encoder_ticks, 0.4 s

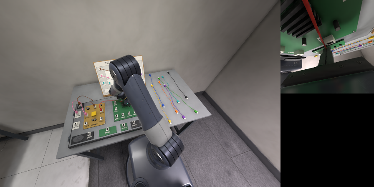R joints -25 52 88 -35 75 -31, 440 42 66, -17 -69 -71, 97 -23 0, 1. Torso joints 502. Base. Head -15 51. Camera 15 134 722, 61 -16 -78, -26 -97 0
1764,2643,3053,1651,2896,1693,1,502,0,0,2048,1877,2627

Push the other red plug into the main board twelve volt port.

1768,2622,3019,1639,2930,1642,0,502,0,0,2048,1878,2627
